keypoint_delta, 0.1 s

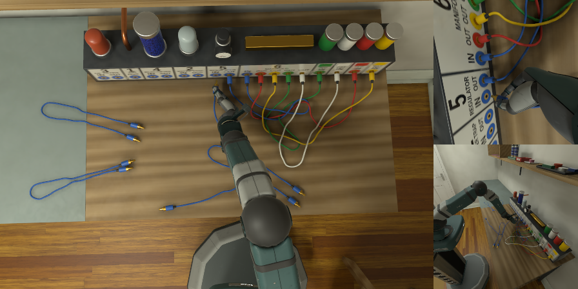R 8 1227 330, -52 19 83, 42 91 5, 2, tips 19 35 124, 16 60 126, 7 45 62. Base. Camera 1276, 1 99 13, 100 -1 0

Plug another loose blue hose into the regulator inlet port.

R501503503502504500498496500t502512496i502487495m500500500 B500500500
